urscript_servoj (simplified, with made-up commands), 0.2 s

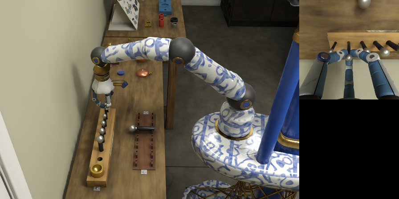R joints -25 44 -31 73 22 69 -80, 613 71 119, 0 0 -100, 28 96 0, 5, tips 0 -12 146, 9 5 145, -8 5 145. Torso joints 534. Base. Camera 149 1090 1060, 19 -75 -63, -97 -26 1
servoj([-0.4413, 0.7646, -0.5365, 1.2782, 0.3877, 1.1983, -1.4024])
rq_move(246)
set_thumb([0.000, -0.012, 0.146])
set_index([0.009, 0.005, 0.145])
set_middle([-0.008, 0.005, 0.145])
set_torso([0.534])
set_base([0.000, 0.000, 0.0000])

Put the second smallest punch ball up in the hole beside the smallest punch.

servoj([-0.4422, 0.7648, -0.5353, 1.2833, 0.3877, 1.1918, -1.4030])
rq_move(255)
set_thumb([0.000, -0.008, 0.145])
set_index([0.006, 0.003, 0.144])
set_middle([-0.004, 0.002, 0.143])
set_base([0.000, 0.000, 0.0001])
